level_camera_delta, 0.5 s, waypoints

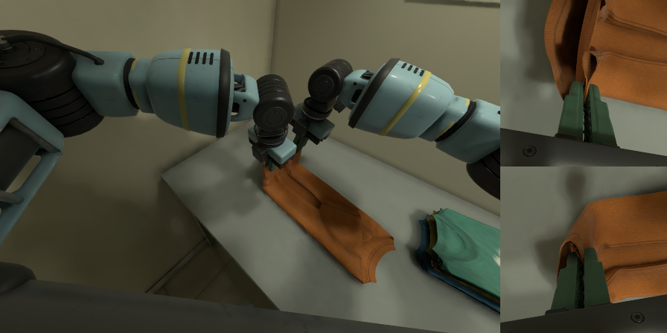R 146 351 387, -11 99 9, 62 14 -77, 4. L 58 350 311, 10 98 18, 63 7 -77, 4. Base. Head 6 49. Camera 1253, 0 75 66, 100 0 0

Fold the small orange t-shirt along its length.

R528460466509499508502 L527462467502500502502 B500500500
